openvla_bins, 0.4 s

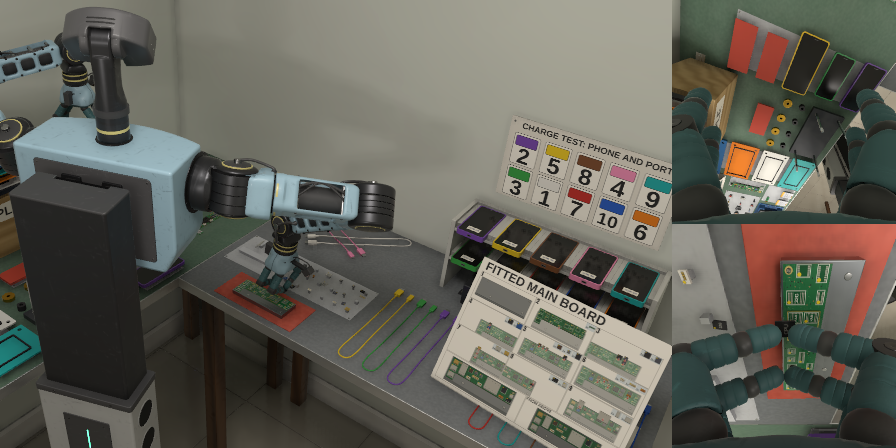R -149 165 1770, -18 78 59, -57 41 -71, 4, tips 19 -9 110, 19 11 110, -19 8 109, -19 -8 108. L -653 -237 1789, -7 84 53, 97 19 -18, 112, tips 19 66 131, 19 -66 131, -19 -66 131, -19 66 131. Base. Camera 1982, 7 -84 -53

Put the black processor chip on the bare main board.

116 128 128 128 128 128 0 128 128 128 128 128 128 128 128 128 128 128 128 128 128 128 128 128 128 255 128 128 128 128 128 128 128 128 128 128 128 128 128 128 128
